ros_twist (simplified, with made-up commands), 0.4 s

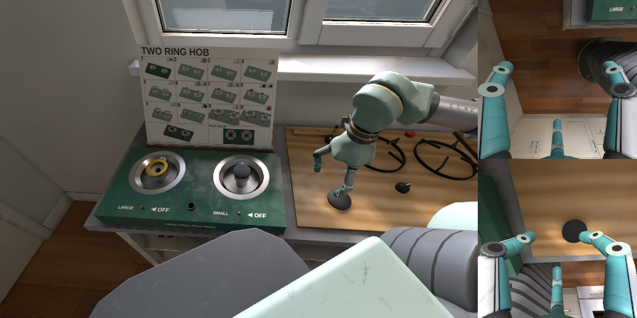R 279 -407 115, 0 1 -100, -89 -46 -1, 78, tips 0 -47 147, 41 24 147, -41 23 147. L 418 369 286, 0 0 -100, 0 -100 0, 142, tips 0 82 147, 71 -41 147, -71 -41 147. Base. Head -25 49. Camera 94 -34 561, 59 -28 -75, -43 -90 0

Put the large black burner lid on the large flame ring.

right_twist: {linear: {x: -0.040, y: -0.056, z: -0.133}, angular: {x: 0.00, y: 0.00, z: 0.00}}
right_gripper: {position: 0.078}
right_thumb: {thumb_x: 0.000, thumb_y: 0.000, thumb_z: 0.000}
right_index: {index_x: 0.000, index_y: 0.000, index_z: 0.000}
right_middle: {middle_x: 0.000, middle_y: 0.000, middle_z: 0.000}
left_twist: {linear: {x: 0.000, y: -0.001, z: 0.000}, angular: {x: 0.00, y: 0.00, z: 0.00}}
left_gripper: {position: 0.142}
left_thumb: {thumb_x: 0.000, thumb_y: 0.000, thumb_z: 0.000}
left_index: {index_x: 0.000, index_y: 0.000, index_z: 0.000}
left_middle: {middle_x: 0.000, middle_y: 0.000, middle_z: 0.000}
cmd_vel: {linear: {x: 0.000, y: 0.000}, angular: {z: 0.000}}
head: {pan: 0.00, tilt: 0.00}
